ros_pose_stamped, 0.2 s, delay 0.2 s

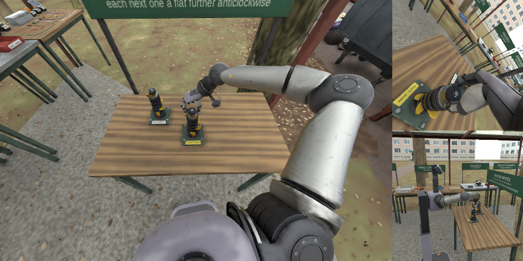R 507 -71 191, 0 -1 -100, 28 96 -1, 32, tips 13 15 105, 20 60 106, 5 60 105, -9 36 47. Base. Head -11 57. Camera 119 -15 627, 54 -10 -83, -19 -98 0
pose: {position: {x: 0.5068, y: -0.0709, z: 0.1912}, orientation: {x: 0.144, y: 0.990, z: -0.006, w: 0.003}}
gripper: {position: 0.0322}
thumb: {thumb_x: 0.0134, thumb_y: 0.0150, thumb_z: 0.1049}
index: {index_x: 0.0204, index_y: 0.0595, index_z: 0.1055}
middle: {middle_x: 0.0051, middle_y: 0.0600, middle_z: 0.1049}
ring: {ring_x: -0.0086, ring_y: 0.0364, ring_z: 0.0466}
base: {forward: 0.0000, left: 0.0000, turn_left: 0.000}
head: {pan: -0.192, tilt: 0.988}

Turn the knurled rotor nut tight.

pose: {position: {x: 0.5072, y: -0.0707, z: 0.1905}, orientation: {x: -0.381, y: 0.925, z: -0.001, w: -0.001}}
gripper: {position: 0.0447}
thumb: {thumb_x: 0.0126, thumb_y: 0.0105, thumb_z: 0.1044}
index: {index_x: 0.0205, index_y: 0.0684, index_z: 0.1048}
middle: {middle_x: 0.0051, middle_y: 0.0673, middle_z: 0.1049}
ring: {ring_x: -0.0083, ring_y: 0.0354, ring_z: 0.0498}
base: {forward: -0.0001, left: 0.0002, turn_left: 0.000}
head: {pan: -0.194, tilt: 0.986}
